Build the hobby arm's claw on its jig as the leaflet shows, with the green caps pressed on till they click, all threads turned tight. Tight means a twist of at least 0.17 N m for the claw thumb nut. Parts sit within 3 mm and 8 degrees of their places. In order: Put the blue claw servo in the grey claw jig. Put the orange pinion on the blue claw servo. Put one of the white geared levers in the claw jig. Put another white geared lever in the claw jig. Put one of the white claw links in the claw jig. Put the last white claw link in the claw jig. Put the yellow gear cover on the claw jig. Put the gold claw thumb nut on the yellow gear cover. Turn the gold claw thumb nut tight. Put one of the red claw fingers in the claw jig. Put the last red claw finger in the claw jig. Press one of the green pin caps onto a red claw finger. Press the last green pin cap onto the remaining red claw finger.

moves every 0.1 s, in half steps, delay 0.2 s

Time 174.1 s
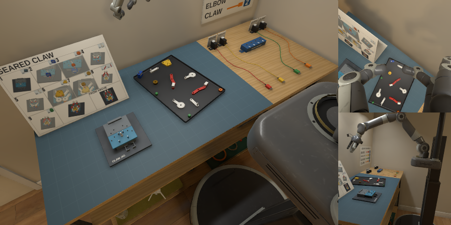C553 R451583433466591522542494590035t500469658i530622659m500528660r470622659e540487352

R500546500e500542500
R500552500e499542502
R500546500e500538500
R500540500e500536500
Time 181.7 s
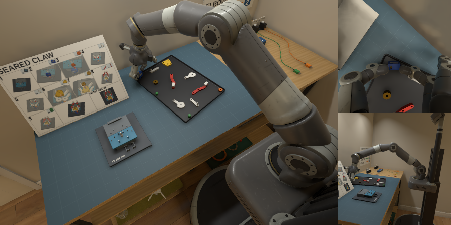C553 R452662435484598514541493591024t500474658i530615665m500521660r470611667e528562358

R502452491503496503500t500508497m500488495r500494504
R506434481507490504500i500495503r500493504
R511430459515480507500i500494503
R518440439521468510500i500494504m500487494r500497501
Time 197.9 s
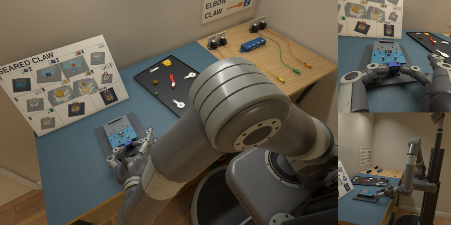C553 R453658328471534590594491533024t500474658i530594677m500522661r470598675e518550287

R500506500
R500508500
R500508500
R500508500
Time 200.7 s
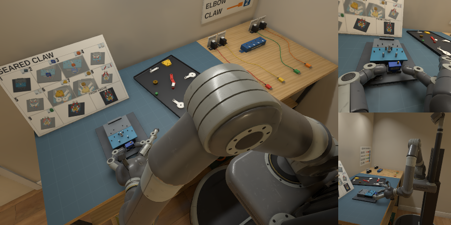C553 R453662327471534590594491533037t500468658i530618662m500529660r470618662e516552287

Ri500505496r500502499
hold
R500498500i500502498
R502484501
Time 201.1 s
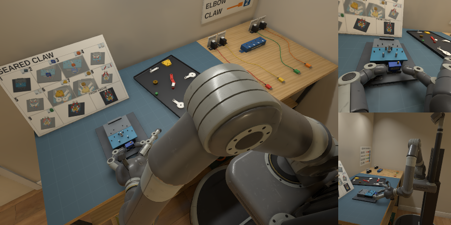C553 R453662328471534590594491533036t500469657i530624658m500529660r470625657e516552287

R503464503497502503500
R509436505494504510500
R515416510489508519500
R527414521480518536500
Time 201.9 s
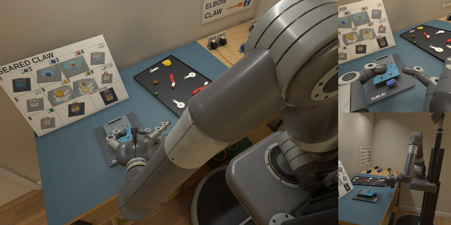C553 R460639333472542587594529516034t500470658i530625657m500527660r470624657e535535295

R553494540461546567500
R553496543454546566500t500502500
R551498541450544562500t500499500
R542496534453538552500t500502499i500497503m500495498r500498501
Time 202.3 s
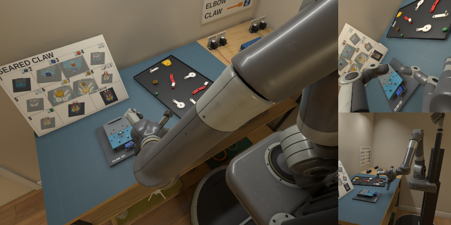C553 R472636342475554580565571473024t500474658i530625657m500522660r470624657e551526301

R532496524455528540500t500500499i500499500m500499500r500500499
R527498523456522533500t500503499i500497503m500495498r500499501
R529498525457524532500t500502500i500501499m500502501r500502498
R527498523457524532500t500501501i500504496
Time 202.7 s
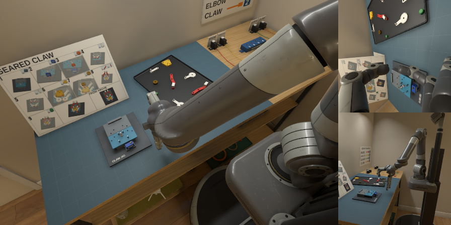C553 R480636349471571565524571434020t500475657i530623659m500519659r470623658e571521304

R527498523456524530500i500504496
R526498522458524527500
R523500519464522524500i500504496r500503497
R527500523462530523500r500503497
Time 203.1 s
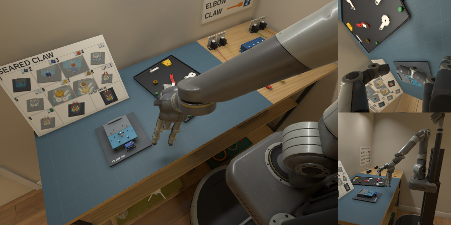C553 R487636354463581545494547412021t500476658i530622660m500520660r470620661e586520302

R539500531457546526500r500503497
R545500536453558528500r500503497
R548500539456568523500r500503497
R550500537462574517500
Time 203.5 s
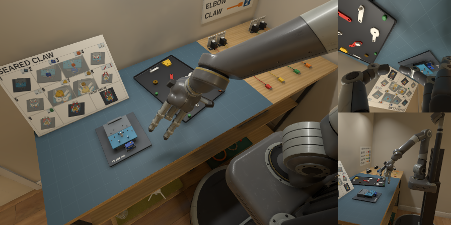C553 R494636359457585531460514409021t500476658i530622660m500521660r470618663e594520302

R551500539466578515500
R550500540469580515500
R550500540470580517500
R551500539474578518500r500506495
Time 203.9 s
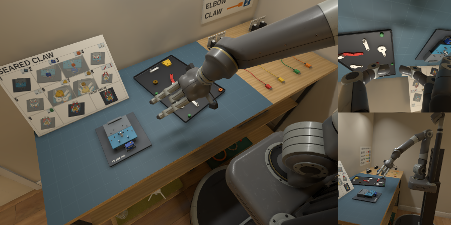C553 R505636368462587530417482447021t500476658i530622660m500521660r470616665e598520301

R553500540476578519500
R551500539476580519500
R551500539477580520500r500505496
R551500539479580522500r500505496
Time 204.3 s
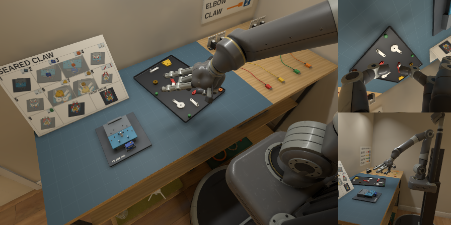C553 R517636377468589533408463510021t500476658i530622660m500521660r470618663e598520297

R553500540481580523500r500505496
R550502540483580523500r500504496
R550500540486578525500r500503497
R551500539485580527500
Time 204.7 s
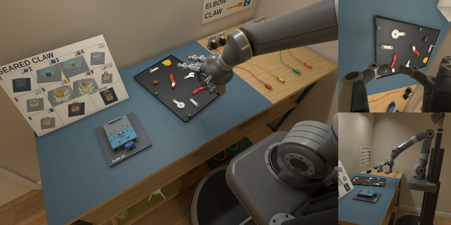C553 R528636386474589536440456567021t500476658i530622660m500521660r470622659e596520295

R551500539485580527500
R550502540485580521500
R549510542477582515500
R549522542468580507500
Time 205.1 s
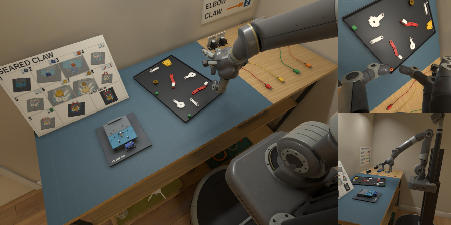C553 R540636395479589540501460591021t500476658i530622660m500521660r470624657e593520294

R542542541463574494500
R535560536461564487500
R525574526468548488500
R515576516478532489500
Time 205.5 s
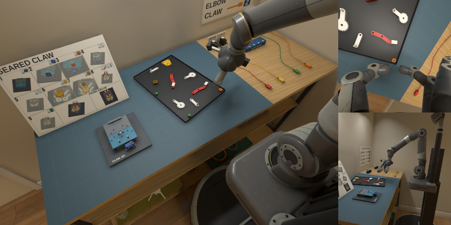C553 R550643404497597523555482581021t500476658i530622659m500521660r470625657e584520309

R508558506488516492500
R502534501
R501514498
hold
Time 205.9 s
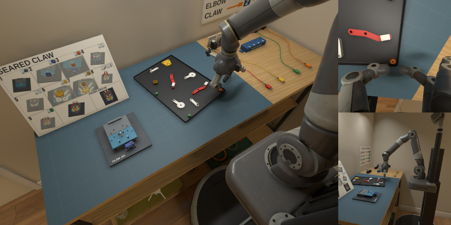C553 R553658407507600507571490570021t500476658i530622659m500521660r470625657e576524331

hold
hold
hold
hold
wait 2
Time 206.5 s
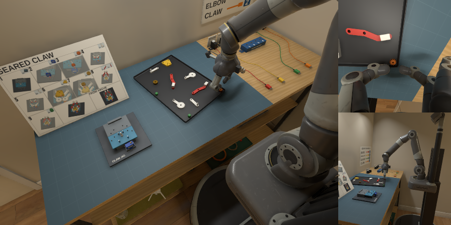C553 R553659406507599508570490570021t500476658i530622659m500521660r470625657e576525332

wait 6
R502500501498508499500
R504500501498516499500
R509500502501526498500
R514500502501536498500
R516502500501540498500
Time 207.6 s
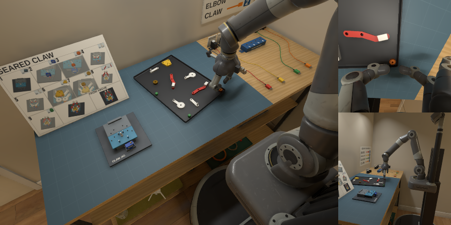C553 R554659407508599507576490564021t500476658i530622659m500521660r470625657e575525332

R514508502501536498500
R509520502500522500500
R503530503500508500500
R502528501
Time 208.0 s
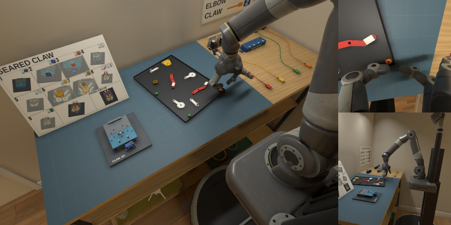C553 R557660407510599505591488541021t500476658i530622659m500521660r470625657e574525333

R500518497
R497508495
R492504494
R488502490
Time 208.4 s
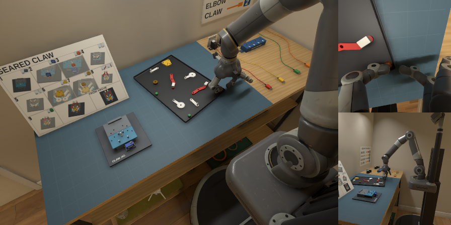C553 R557665407511599505591488539021t500477657i530622659m500521660r470625657e572527337

R485502484
R486500485
R491498492
R497492497
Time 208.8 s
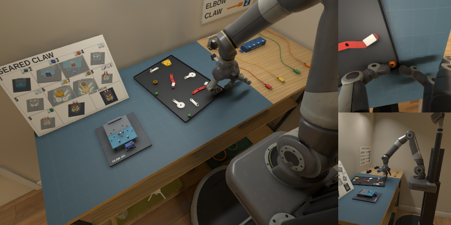C553 R555665404511599505591488539020t500477658i530622659m500521660r470625657e572526336

R498482499
R497472500
R493466499
R488476498499500502500
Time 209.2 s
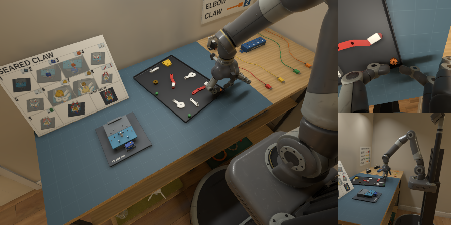C553 R554662403511599505591488539021t500477658i530622659m500521660r470625657e572526334

R484490497
R486498498
R491500498499500502500
hold
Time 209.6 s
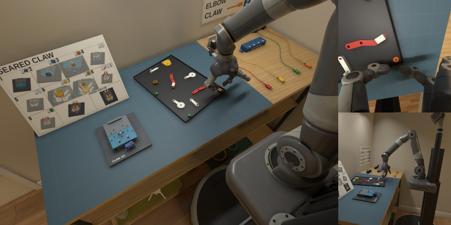C553 R551658403510599505591489539021t500477658i530622659m500521660r470625657e573525331

hold
hold
hold
hold
hold
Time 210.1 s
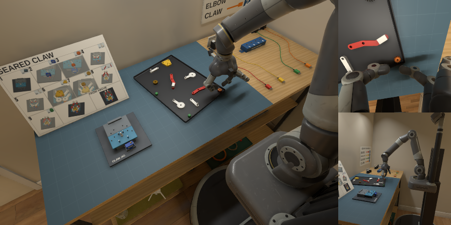C553 R550658403509599504591490539021t500477658i530622659m500521660r470625657e573525331

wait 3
R502500501500508500500
R503500503500518500500
R505500507498530499500
R508500509500542497500
R508502509500546497500
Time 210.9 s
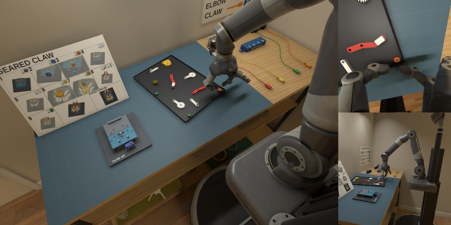C553 R551658403510599503595490530021t500477658i530622659m500521660r470625657e573525332

R508500509501542498500
R506506505501528498500
R503516503500514500500
R500528500
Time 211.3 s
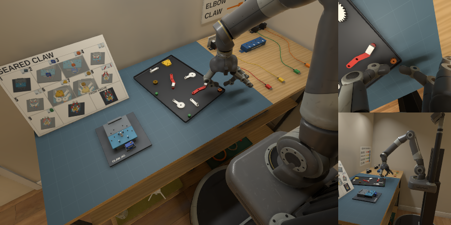C553 R553658405512599500599488498021t500477658i530622659m500521660r470625657e571526334

R500534500t500504500i500503497m500496500
R500528500t500505500m500495500
R500518500
Rt500504500m500495500
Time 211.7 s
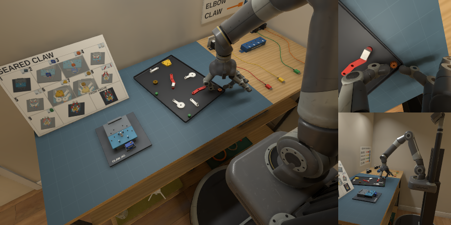C553 R553665405512599499599488494018t500478658i530622660m500519660r470625657e569528338

R501502498t500503500m500495500
Rt500503500
R500502500t500500499m500499499
Rt500503498i500501499m500495497r500496503
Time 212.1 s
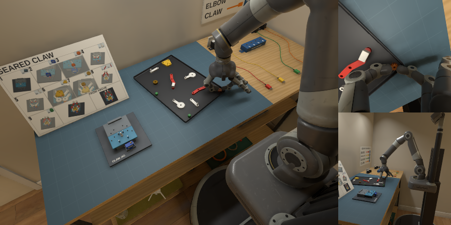C553 R553666405512599499599488495009t500482658i530621660m500514660r470625657e568528339

Rt500505496i500497502m500490494r500493506
Rt500506496i500493505m500489494r500493506
Rt500507496i500493506m500488494r500492506
Ri500495503r500492506
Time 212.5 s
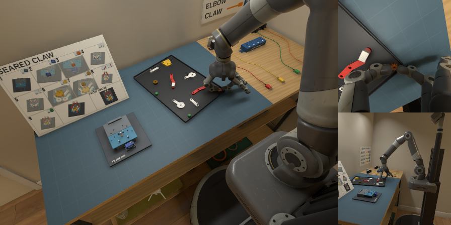C553 R553666406512599499599488495009t500482658i530617664m500514660r470620661e568529339

Ri500498501r500492506
Ri500497502r500492505
Ri500493504r500492505
R500500500r500492505
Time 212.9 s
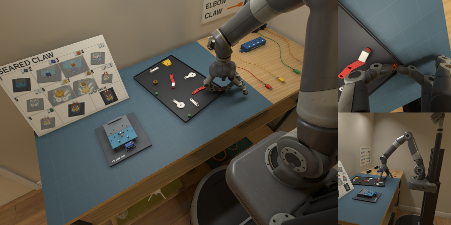C553 R553666406512599499599488495009t500482658i530609669m500514660r470611667e568529339

R500490500i500496502r500492505
R498478499i500496502r500492504
R494454495504500501500i500496502
R486432488509498505500
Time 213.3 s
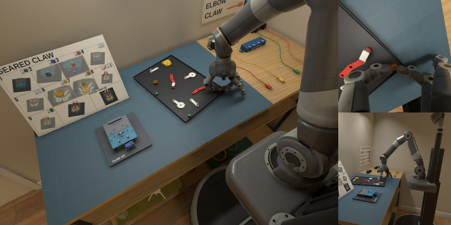C553 R553665405512599499599488495009t500482658i530603673m500514660r470602673e568528339

R468426470518492513500i500496502r500497501
R447432455527488521500
R427452438529484525500
R412474425528482529500i500498501
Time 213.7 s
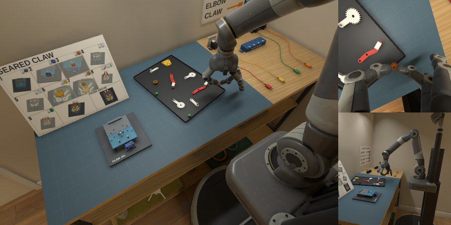C553 R547651401504599511600496498009t500482658i530599675m500514660r470596675e575523325

R403490420522480529500
R400498420516480527500
R399502421507480519500
R399500421501480514500
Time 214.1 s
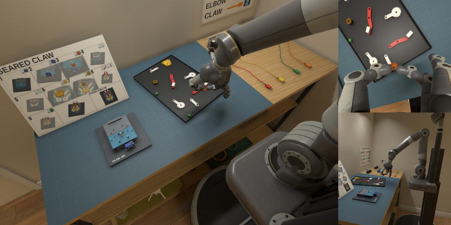C553 R527645385481594529598516513009t500482658i530597676m500514660r470595676e586520304

R397500423498480514500
R396502422500478516500
R396502422501478517500
R397502420501480517500
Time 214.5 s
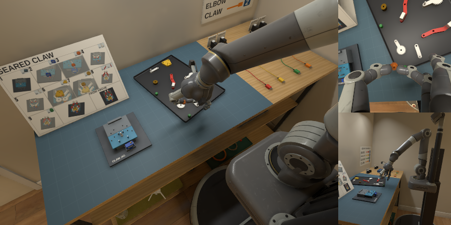C553 R504645367466590527592526528009t500482658i530597676m500514660r470595676e587520301

R399500424496482502500
R398500429489482482500
R401500434486484470500
R409500438487486463500e398522552
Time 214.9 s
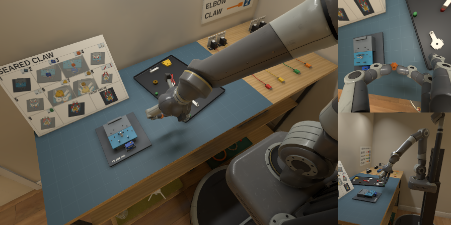C553 R482645350460589521586530541009t500482658i530597676m500514660r470595676e581520304

R416502441488486458500
R425512449489488454500
R436522458492492454500e366558522
R454532471495494466500e390554496
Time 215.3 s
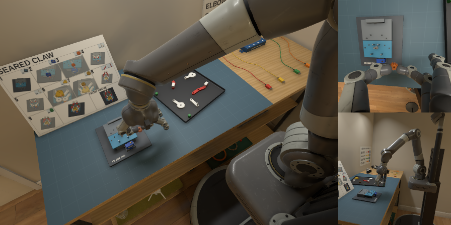C553 R463645336487599509587507548009t500482658i530596676m500514660r470595676e559524315

R474536481498496480500e427540493
R492528494499498492500e463522500
R499516502
R500506500
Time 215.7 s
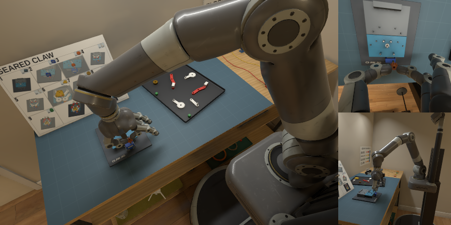C553 R455652330510599506585488552009t500482658i530596676m500514660r470595676e535536317

hold
hold
hold
hold
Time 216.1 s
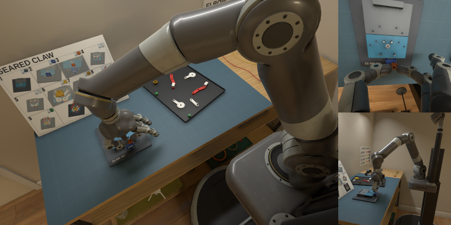C553 R454654330510599506585489552009t500482658i530596676m500514660r470595676e534537318

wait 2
R500502503
R502504504498500506500
R502506504495500509500
R503508503
R500510500
R498510499
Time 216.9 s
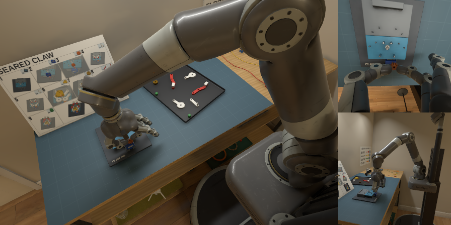C553 R455654330506600504585493552009t500482658i530596676m500514660r470595676e535536318

R501508498
R503508500
R500506500
R500504500
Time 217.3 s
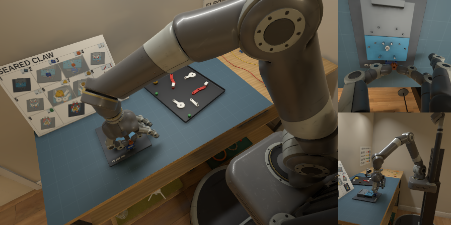C553 R455656330506600504585493552009t500482658i530596676m500514660r470595676e535536319

hold
hold
R500500500t500504498m500493497
Rt500501500m500499500
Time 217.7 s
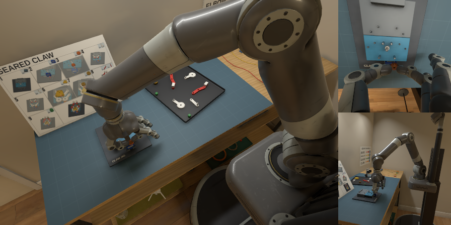C553 R455657330506600504585493552009t500482658i530596676m500514660r470595676e534536319

Rt500499500m500501500
Rt500497500m500503500
hold
Ri500509495m500503500r500510495
R502498501t500499500i500517490m500502500r500519489
R502492501i500521487r500520488
R500484500i500516489m500502500r500519487
